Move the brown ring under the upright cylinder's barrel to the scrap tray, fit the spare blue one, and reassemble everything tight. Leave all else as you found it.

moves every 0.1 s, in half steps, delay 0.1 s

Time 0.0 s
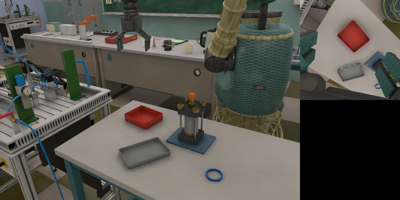C525 R477569529501600500598499479112e596489533

hold
R500496500
R500488500e500490500
R502478501e500478500
R502468501e500466500
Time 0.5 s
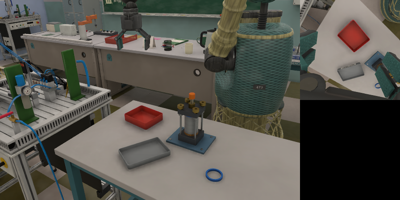C525 R477567529501600500598499479112e596489533

R502460501e500460500
R500452500e502458501
R501448498e502458504
R501452498e501458503
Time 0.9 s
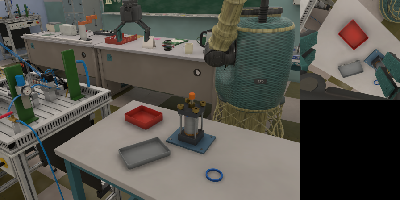C525 R477557529501600500598499479112e596480533

R502458501e500460500
R500460500e500460500
R500462500e500460500
R502462501e500460500
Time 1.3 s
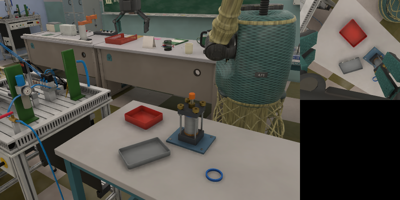C525 R477547529501600500598499479112e596469534

R502460501e500460500
R500460500e500460500
R500458500e500460500
R502460501e500460500
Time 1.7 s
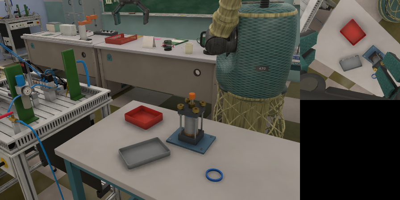C525 R477538529501600500598499479112e596460534

R502460501e500460500
R501462498e500460500
R501460498e500460500
R502460501e501460498
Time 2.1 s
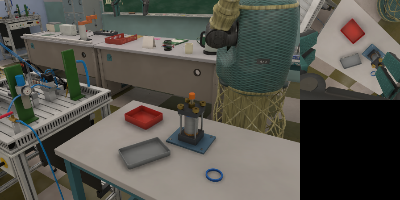C525 R477531529501600500598499479112e596454534

R502458501e500458500
R500456500e500458500
R500458500e500458500
R500460500e500458500
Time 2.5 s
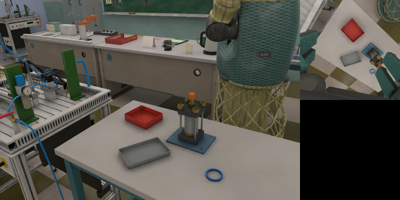C525 R477521529501600500598499479112e596445534

R502462501e499460497
R502468501e499460497
R501478498e499470497
hold
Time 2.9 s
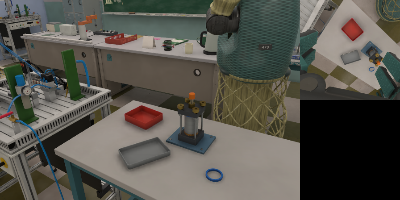C525 R477514529501600500598499479112e596434533

R500498500
hold
hold
hold
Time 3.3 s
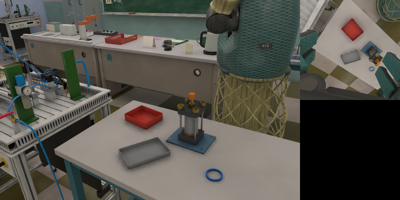C525 R477514529501600500598499479112e596434533

hold
B494500500
B480500500
B466500500
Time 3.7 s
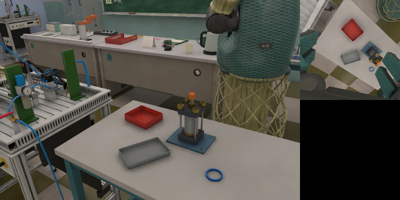C525 R477514530501600500598499479112e596434534

B456500500
B453500500
B460500500
B472500500
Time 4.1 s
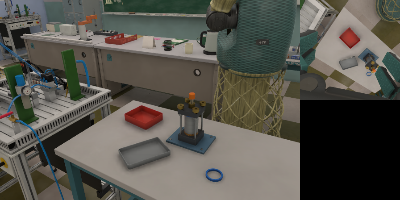C525 R482513550501600499598499479112e600434551

hold
hold
hold
hold
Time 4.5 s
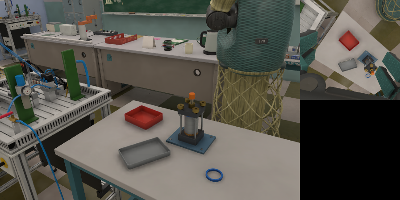C525 R482514553501600500598499479112e601434558

hold
hold
hold
hold
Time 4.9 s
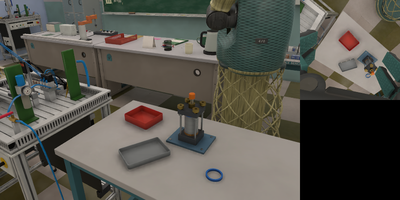C525 R482514554501600500598499479112e601434558

hold
hold
hold
R502504497501500498500
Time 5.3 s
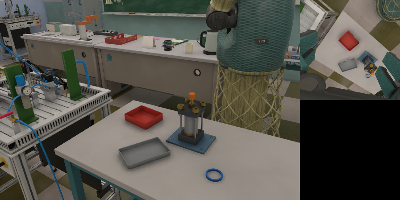C525 R482514554501600500598499479112e601434558

R504510493502500497500
R507518493504502493500e492502495
R509524489507502493500e489502495
R513530484508502491500e486504493
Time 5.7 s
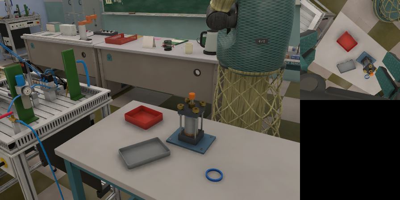C525 R483516552504600502598496478112e600435557

R517536482510504488500e481506490
R519542482512504486500e477506487
R520546480514504485500e473506487
R526550479517506482500e469508485
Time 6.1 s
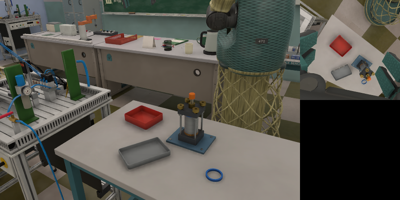C525 R487525548513599510596490475112e596436555

R530556476519506482500e466512483
R533560476522504481500e463514480
R537562476525504480500e460514481
R540562479526506481500e458516480
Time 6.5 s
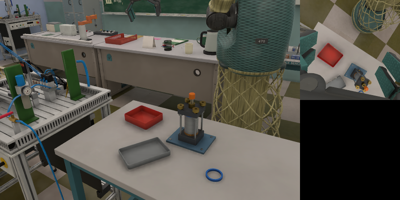C525 R494539543529592527593480469112e587439550

R544564481529506481500e457518479
R546562480532504480500e452520478
R548562481534504481500e449522479
R550560482536502485500e449524479
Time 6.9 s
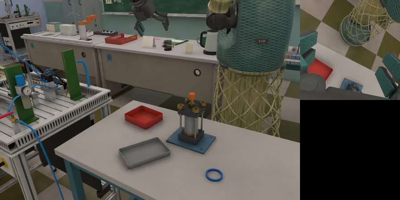C525 R504553538542578547589477460112e577444544

R553558485538500486500e449526479
R554554483538498489500e445528478
R553550482539496492500e444530480
R551548481538494494500e443532482
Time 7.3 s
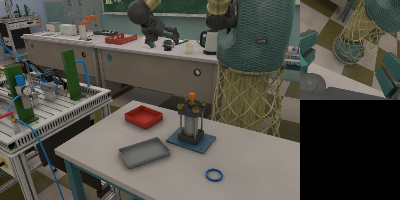C525 R514564535546560566588481456112e569448541

R550544478535490497500e442532483
R549540472531488501500e443530489
R548536467524488504500e442530493
R547532461518486505500e440530497
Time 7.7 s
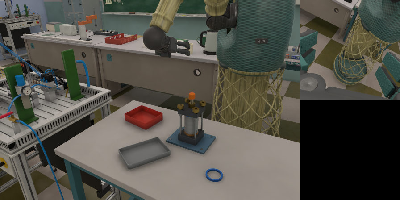C525 R525573530540541582591492460112e557455536

R546528456512486508500e440528501
R548524452508486510500e440528504
R547518450504486512500e441528507
R548512448500488512500e440528508
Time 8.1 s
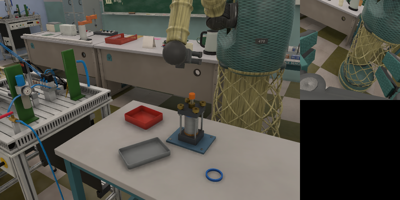C525 R537579518525535590596504472112e542463536

R547504447496488514500e440528511
R546498444492490516500e441530514
R546490444489492517500e442530515
R543482445487496516500e441530517
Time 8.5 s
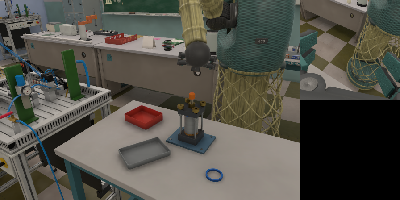C525 R545580508514541590597513480112e533468537

R538474446483498515500e442530519
R535472451482500517500e442534519
R531472453479502517500e445536519
R527476455479504517500e444542516
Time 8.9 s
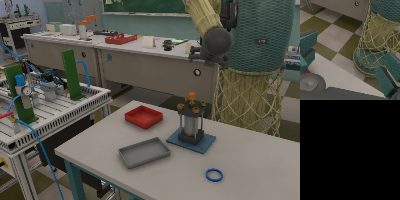C525 R554573495505555583595524479112e518477542

R522486462478506519500e445550512
R518500469478508519500e446556510
R513514473478510519500e447564508
R511522476478512519500e448570507
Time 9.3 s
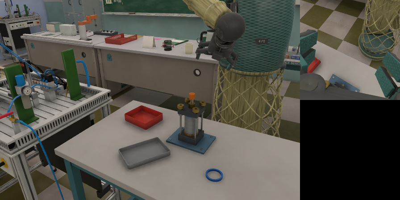C525 R558572488500567574590533471112e510485543

R508526477475514520500e450572508
R503526478474516519500e452570511
R500522478474518514500e455568514
R498516477474520514500e457568515
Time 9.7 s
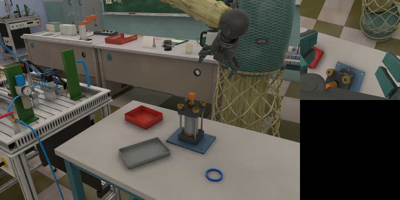C525 R559577483497580561580538454112e499500544

R494512477474524514500e459564519
R489508476473526511500e464556522
R485504476475526510500e467550524
R482500476475526510500e467554524
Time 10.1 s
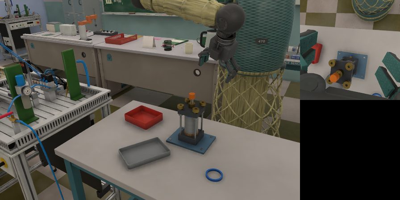C525 R557580477498590544566534433112e491514548

R481498478476526508500e469552525
R480496480477526506500e474544526
R476494482478528507500e475540527
R473492482480528506500e478534526
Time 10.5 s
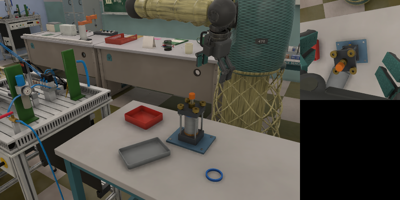C525 R552579472500596527549524416112e484524553

R475492484481524504500e479534525
R475490486483522503500e482530524
R474490488483522503500e484524525
R476490489486522503500e486524522
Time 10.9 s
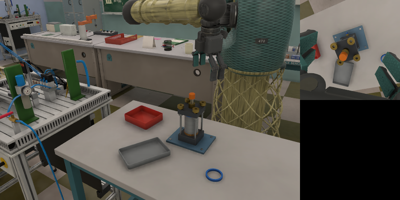C525 R545577468501599512529511405112e479533560

R478490490486518503500e489520517
R481490492489516502500e490518515
R483490493492514502500e491518513
R486492496492512502500e493514510
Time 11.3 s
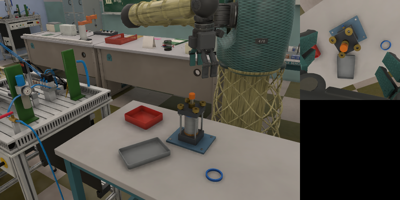C525 R541575467501600505518504402112e477536563

R489496498494508501500
R494496498494506501500
R497496498
hold
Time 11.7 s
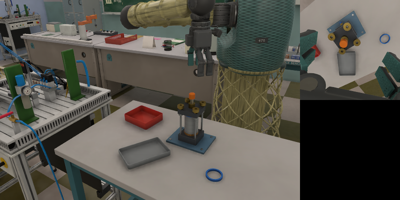C525 R539574466500600500512500401112e476538565

hold
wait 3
R503498502
hold
hold
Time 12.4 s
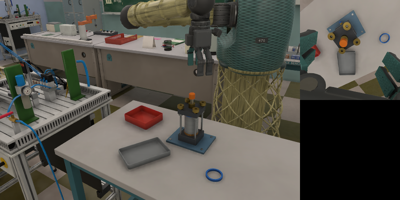C525 R539574466500600500512500401112e475538565

hold
R495516504500500500477
R488534507500500500460e493518514
R481554511500500500460e491530518
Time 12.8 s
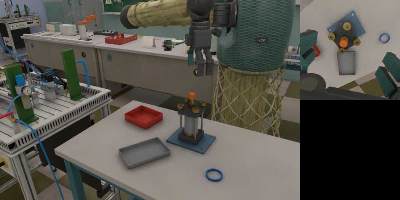C525 R538576467500600500512500401110e475539567

R478568512502500501460
R485568509500500500460
R493560507
R499544504
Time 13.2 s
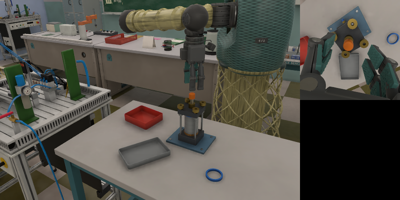C525 R534588469500600500512500401054e473543570

R502532501e500516500
R501522498e499514502
R500514500e500508500
hold
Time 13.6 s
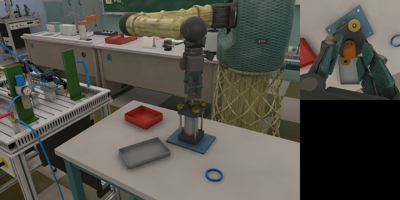C525 R534597469500600500512500401039e472547571

hold
hold
R503500499500500500471
hold
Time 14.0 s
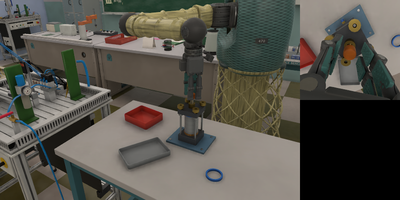C525 R533597469500600500512500401039e472547571

R502500501
hold
hold
hold
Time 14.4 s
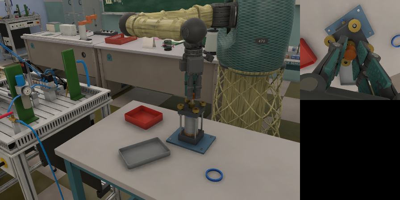C525 R534597469500600500512500401021e472547571

R500490500
R500480500
R502470501
R503462499
R503450499
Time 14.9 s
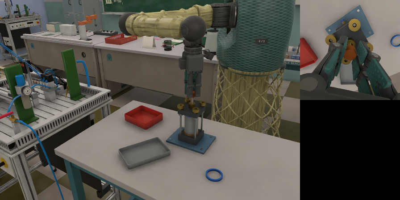C525 R533594469500600500512500401021e472545571

R502448501e502486497
R502460501e502492497
R502474501e502494497
R501480498e501492498
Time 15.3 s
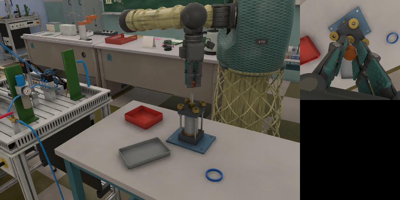C525 R533584469500600500512500401021e473542571

R503486499e501496496
hold
hold
hold
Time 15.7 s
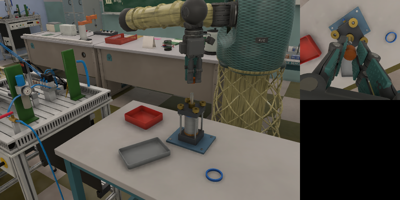C525 R534581469500600500512500401021e473541570

hold
R494504498
R487512498
R490524501
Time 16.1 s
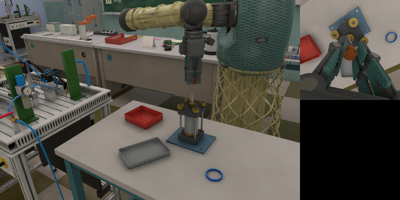C525 R533582469500600500512500401021e473542571

R497534501
R502540501
R503538499
R502532501e499516502
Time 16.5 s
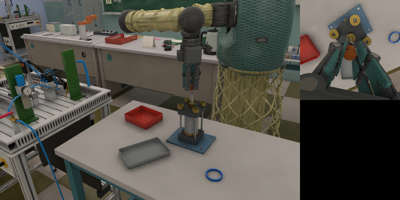C525 R532590469500600500512500401021e472544572

R500528500e499518502
R500532500
R500530500
hold
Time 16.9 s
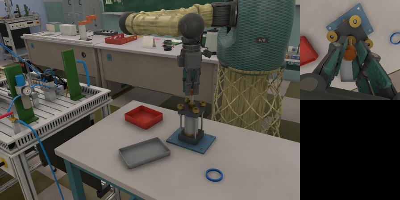C525 R532594469500600499512499401021e472546572

hold
hold
R501496498
R507484497
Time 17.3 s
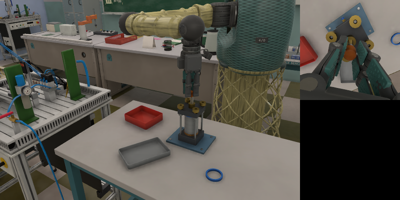C525 R532595469500600500512500401021e472546572

R528480490
R554488483e517498459
R579514475e525508444
R592542469e532518430
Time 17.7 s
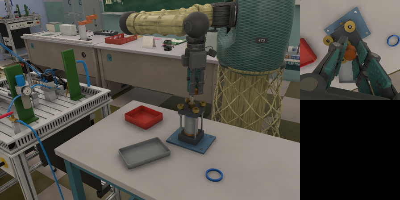C525 R537592467500600500512500401021e474545567

R598556467e539522425
R601564466e541524426
R597566468e546528430
R595570469e548534431
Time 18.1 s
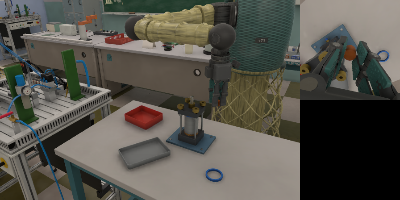C525 R558604460500600500512500401021e482549552

R589576470e550536435
R584588474e547542442
R573592476e543544452
R561598480e540550461
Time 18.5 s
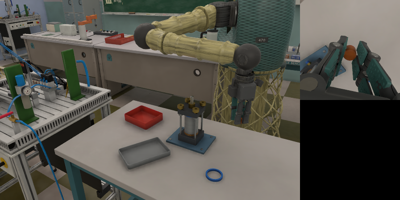C525 R577620453500600501512501401021e493557537

R539590487e532546473
R522576493e520540487
R508556498
R502538501
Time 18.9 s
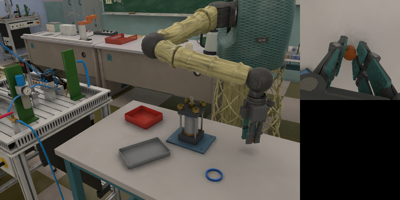C525 R587639450500600500512500401021e501566531

R498524499
R500512500500502500512
R500504500
R500500500500500500500
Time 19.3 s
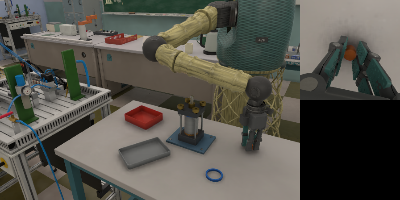C525 R587646450500600500511500401023e501569531

hold
hold
hold
R502484501500500500497
R500464500e497490501
